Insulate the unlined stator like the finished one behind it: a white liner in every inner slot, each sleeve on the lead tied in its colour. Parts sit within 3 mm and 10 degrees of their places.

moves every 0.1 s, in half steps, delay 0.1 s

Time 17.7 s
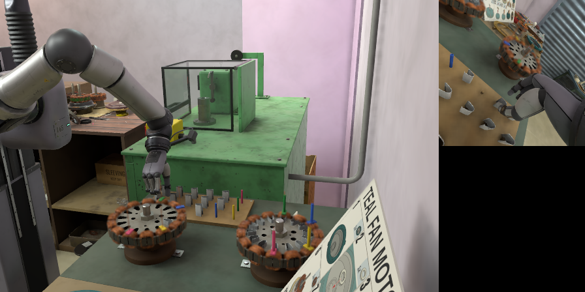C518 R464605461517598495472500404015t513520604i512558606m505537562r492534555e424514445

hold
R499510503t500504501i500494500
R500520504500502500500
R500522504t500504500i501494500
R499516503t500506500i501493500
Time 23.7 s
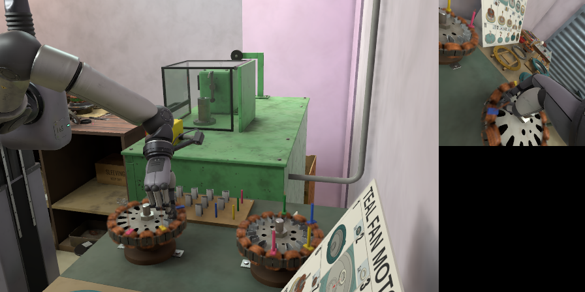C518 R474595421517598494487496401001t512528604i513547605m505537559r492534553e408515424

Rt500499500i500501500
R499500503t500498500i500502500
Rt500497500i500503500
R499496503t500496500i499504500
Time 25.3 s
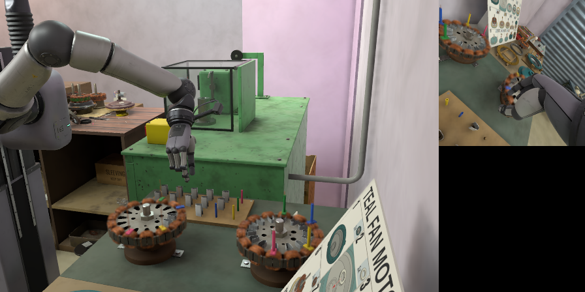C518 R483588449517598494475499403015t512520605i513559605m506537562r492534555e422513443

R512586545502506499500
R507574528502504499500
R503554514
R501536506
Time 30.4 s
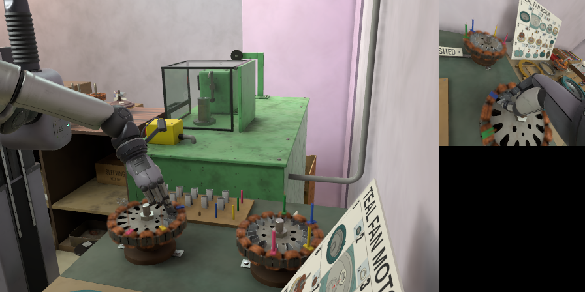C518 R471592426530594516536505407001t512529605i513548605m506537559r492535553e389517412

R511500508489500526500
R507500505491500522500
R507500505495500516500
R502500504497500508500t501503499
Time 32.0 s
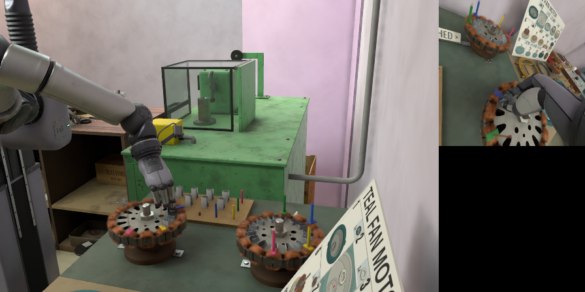C518 R473595426514598510535505406001t512529604i513548605m506537559r492535553e398514417

hold
R499500503t500502500i500498500
Rt500501500i500499500
Rt500499500i500501500
R501500502t500497500i500503500
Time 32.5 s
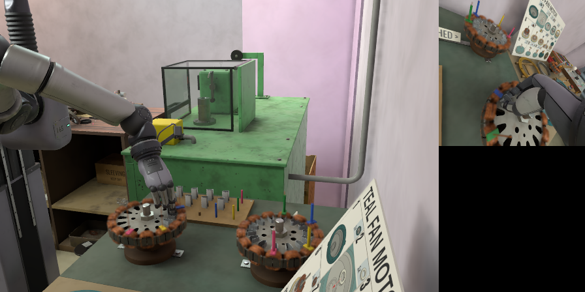C518 R473595426514598510535505406002t512529605i513549606m506537559r492535553e398514417

Rt500496500i499504500
R501496502t500494500i499507500m500500501
R499478503498502501500t500493500i499507500m500500502r500499502e494498496
R496452506498506501500i500508500
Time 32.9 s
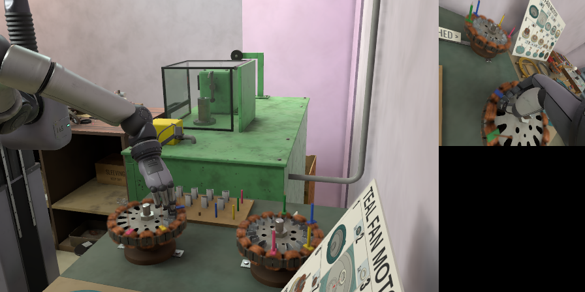C518 R473595427514598510535505406008t512524605i513552605m506537560r492535553e398514417

R489420522498516501500i500508500
R475402547497530499500i500503500m500500501r500500501
R455424588496546497500t501500500i499500500r500500501
R438466624495560498500i500498500
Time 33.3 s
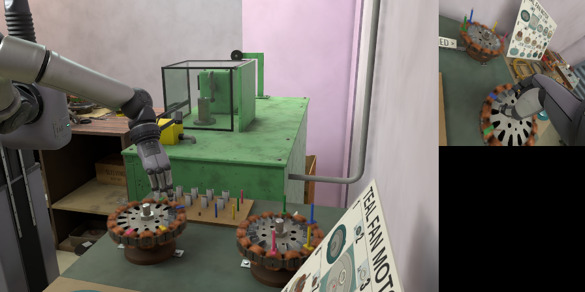C518 R471585429515599508527504404016t512520605i513560605m506537561r492534555e396510419

R429516642496566500500
R428552640496566500500
R438580620496556500500
R450594595496544502500
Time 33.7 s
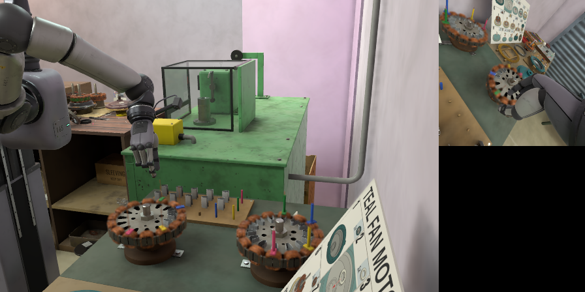C518 R459585453518598499487501401015t513520605i513559605m506537562r492534555e409503437

R466594565498526501500
R480586540
R490564519
R495544507
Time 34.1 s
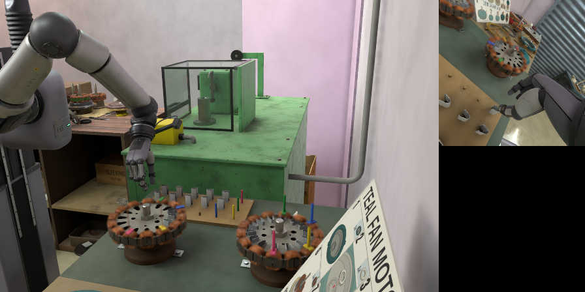C518 R454599463517598494472499404015t513520605i513559605m506537562r492534555e419507445

R497524504
R498512501
R499504503
hold
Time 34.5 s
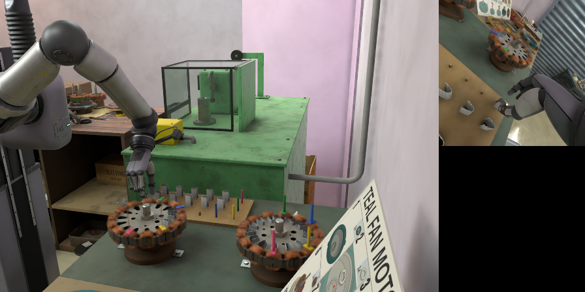C518 R454605464517598495472500404015t513520605i513559605m506537562r492534555e422510446

hold
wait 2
R499510503500502500500t500505500i500495500
R499520503
R499524503t500505500i500495500
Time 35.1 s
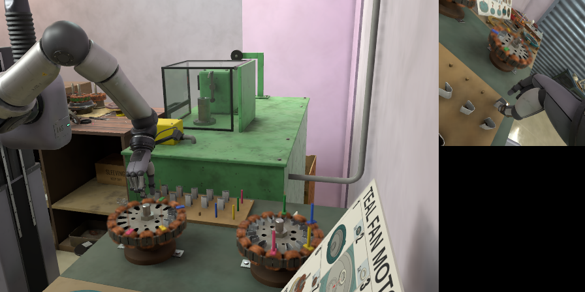C518 R454606464517598495472500404012t513522605i513557605m506537562r492534555e423512447

R499516503t500504500i501494500
R499508503t500504500i501495500
Rt500505500i501494500
Rt499505500i500494500
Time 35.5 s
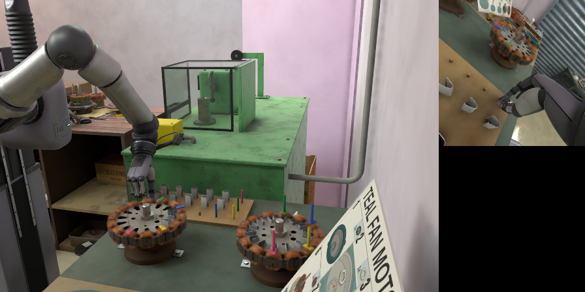C518 R454609465517598495471500404005t513527605i513551606m506537562r492534555e424513447

Rt500505500i500494500
Rt500503499i500496499
R498496501i501497498m500500499r500500499
R498480501m500500498r500500498
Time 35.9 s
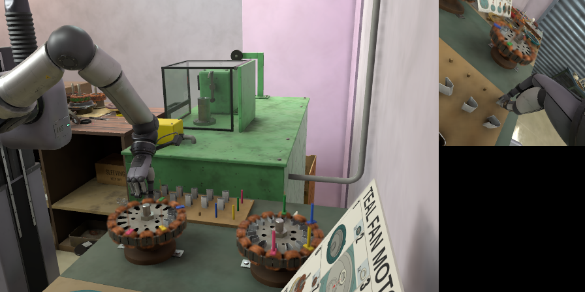C518 R454609465517598495471500404001t512529605i513548607m506537562r492534555e424513448

R499458498500496500500
R503424487499482498500
R508396471499466494500
R515382445500446491500
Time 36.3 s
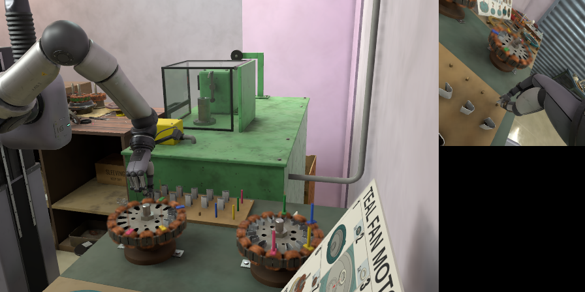C518 R454601463517598496477500403001t512529605i514548605m506537560r492534554e418506443

R521382419499432489500
R527392400501420488500
R533404389502414486500
R538426381504412487500e336598353
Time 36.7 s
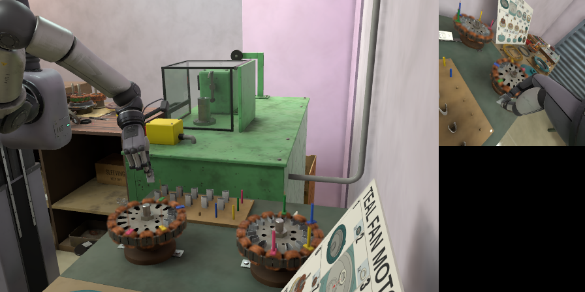C518 R458583452523597503510501401001t512529605i514548605m506537560r492534553e400501430

R543456383503416487500e363660361
R544510406503428489500e411682393
R539556437503440492500e452666433
R530580471502456495500e479622464
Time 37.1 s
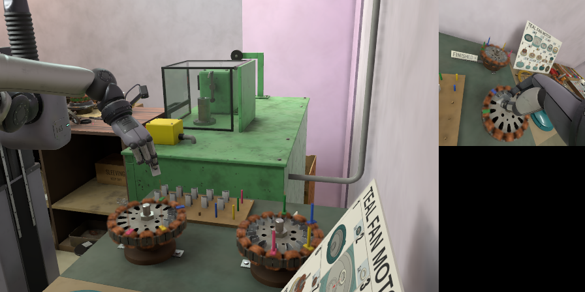C518 R464574433525595519556501417001t512529605i514548605m506537560r492534553e375522406

R520578492500468496500
R510558502
R505538504501492497500
R502520504
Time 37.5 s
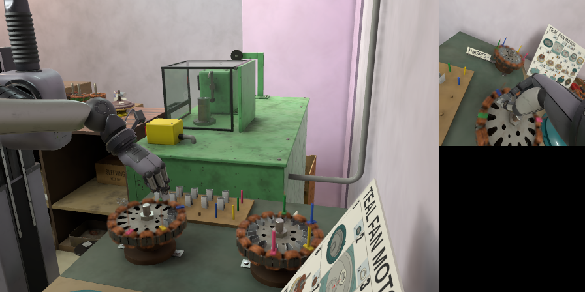C518 R469587429523594525573500432001t512529605i514548605m506537560r492534553e373537402

R502512504500498500500
hold
hold
hold
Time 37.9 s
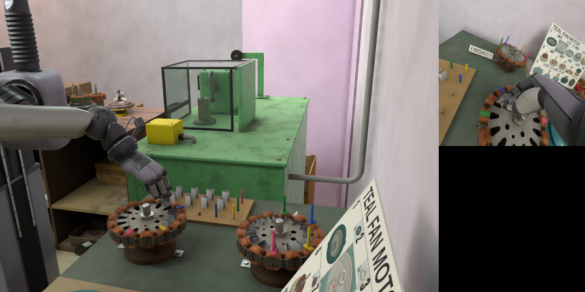C518 R469590429523594525574500433001t512529605i514548605m506537560r492534553e374538402

hold
Rt502503499i500498499m500500499r500501499
hold
hold
hold
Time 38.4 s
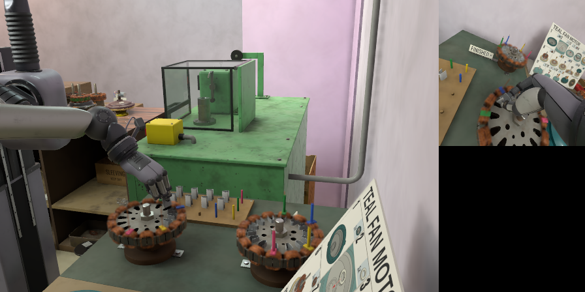C518 R469590430523594525574500433001t514529604i513548605m506537559r492535553e374537402

R497502504506508504500
R496506505511516508500
R496510505513516507500t499502500
R496508502
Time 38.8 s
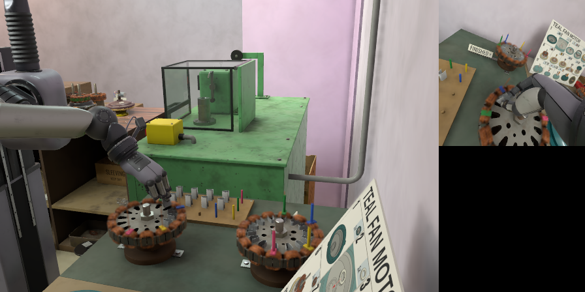C518 R469591430522594528570505429001t514529604i513548605m506537559r492535553e375536402

R497506499504502500500
R497502499500500500500
R499500503494500505500
R504500507486500512500
